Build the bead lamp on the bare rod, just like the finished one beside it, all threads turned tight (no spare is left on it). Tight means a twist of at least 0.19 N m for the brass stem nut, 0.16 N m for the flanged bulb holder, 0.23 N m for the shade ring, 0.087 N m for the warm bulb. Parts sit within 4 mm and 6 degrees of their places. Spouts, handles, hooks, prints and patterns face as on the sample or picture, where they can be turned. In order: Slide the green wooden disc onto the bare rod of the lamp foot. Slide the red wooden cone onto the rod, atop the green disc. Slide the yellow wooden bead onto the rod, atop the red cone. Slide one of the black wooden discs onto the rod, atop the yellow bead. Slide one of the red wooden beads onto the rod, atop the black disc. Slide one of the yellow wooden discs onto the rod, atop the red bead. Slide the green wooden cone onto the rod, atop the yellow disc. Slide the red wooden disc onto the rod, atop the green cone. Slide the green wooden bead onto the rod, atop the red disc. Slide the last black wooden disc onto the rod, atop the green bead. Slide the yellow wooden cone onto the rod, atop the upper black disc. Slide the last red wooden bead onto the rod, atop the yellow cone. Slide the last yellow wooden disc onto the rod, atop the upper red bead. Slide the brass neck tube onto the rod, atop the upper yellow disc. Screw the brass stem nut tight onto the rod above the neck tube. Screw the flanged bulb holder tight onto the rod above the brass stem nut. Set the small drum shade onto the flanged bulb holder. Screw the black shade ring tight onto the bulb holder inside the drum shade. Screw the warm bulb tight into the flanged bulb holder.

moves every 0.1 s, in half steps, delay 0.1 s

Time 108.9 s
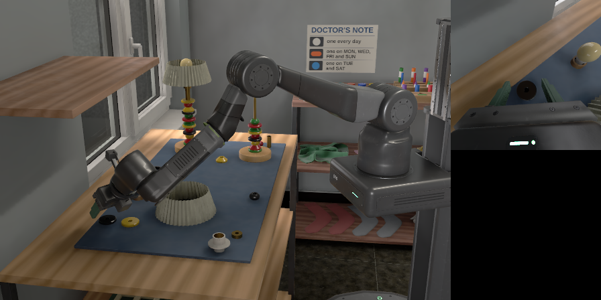C520 R414670590452571552574500567066e513575580

R502512500
hold
hold
R502500502500500500475
hold
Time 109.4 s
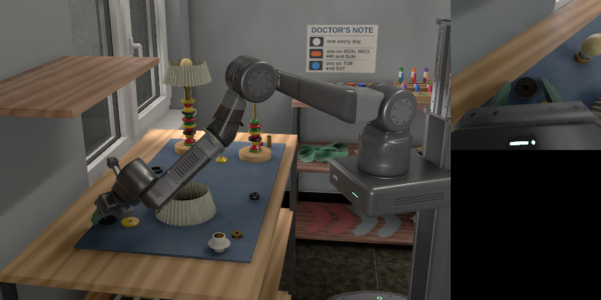C520 R414672590452571552574500567066e513576580

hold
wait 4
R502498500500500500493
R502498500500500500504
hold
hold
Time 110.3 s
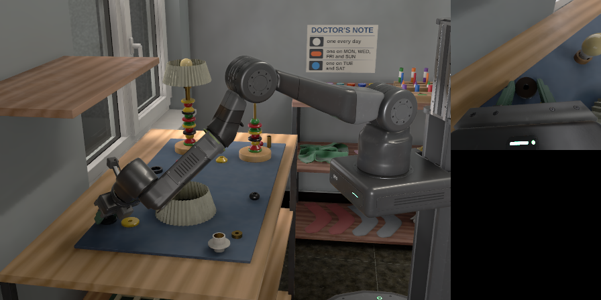C520 R414672590452571552574500567047e513576580

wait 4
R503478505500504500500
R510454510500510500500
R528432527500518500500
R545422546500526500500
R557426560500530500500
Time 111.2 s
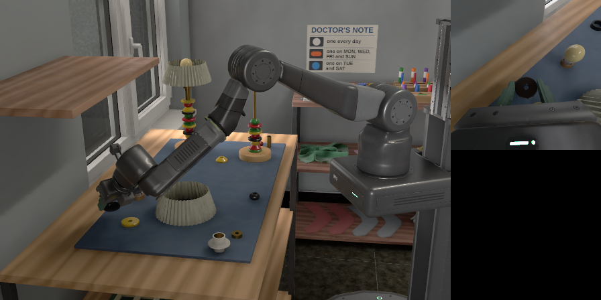C520 R421657597461571559583500555047e516566582

R566436568500532500500
R571446573500532500500
R572450577500530498500
R574454579500530498500
R574458579502530500500
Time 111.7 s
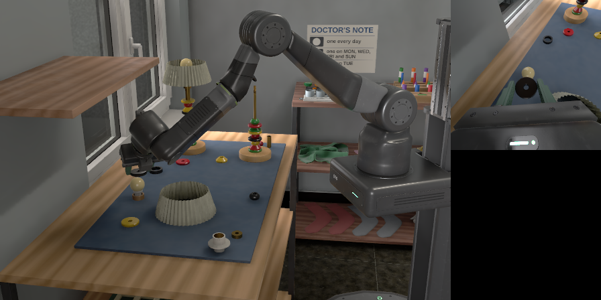C520 R440643618479571567596500529047e523547591

R574460579502530500500
R574462577500530498500
R576464580500532498500
R576464580500532500500
R574464579500530500500
